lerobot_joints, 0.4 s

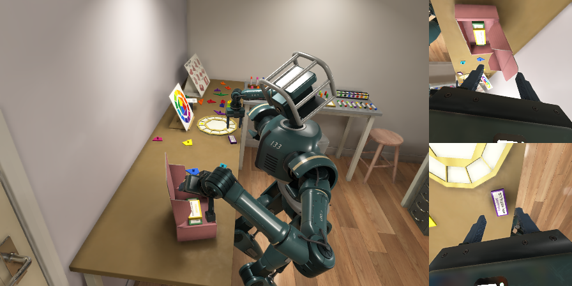R joints 79 143 -91 117 -85 79 -114, 73 -580 105, 0 0 -100, -100 6 0, 66. L joints 84 63 -56 103 -63 79 -58, 463 199 317, 21 -69 -70, 93 -8 35, 70. Torso joints 306. Base. Camera 581 869 916, -22 -82 -52, -97 23 5
{"right_j1.pos": 78.6, "right_j2.pos": 143.5, "right_j3.pos": -90.7, "right_j4.pos": 117.2, "right_j5.pos": -85.0, "right_j6.pos": 79.1, "right_j7.pos": -113.6, "right_grip.pos": 60, "left_j1.pos": 83.9, "left_j2.pos": 62.7, "left_j3.pos": -55.5, "left_j4.pos": 102.9, "left_j5.pos": -62.8, "left_j6.pos": 79.0, "left_j7.pos": -58.4, "left_grip.pos": 63, "t1.pos": 305.9, "forward.pos": 0.0, "left.pos": 0.0, "turn_left.pos": 0.0}

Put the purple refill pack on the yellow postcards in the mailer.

{"right_j1.pos": 81.0, "right_j2.pos": 141.7, "right_j3.pos": -99.7, "right_j4.pos": 116.5, "right_j5.pos": -89.8, "right_j6.pos": 72.9, "right_j7.pos": -112.2, "right_grip.pos": 60, "left_j1.pos": 83.8, "left_j2.pos": 62.8, "left_j3.pos": -55.6, "left_j4.pos": 103.1, "left_j5.pos": -62.8, "left_j6.pos": 78.8, "left_j7.pos": -58.4, "left_grip.pos": 63, "t1.pos": 306.7, "forward.pos": -0.1, "left.pos": 0.3, "turn_left.pos": 0.0}
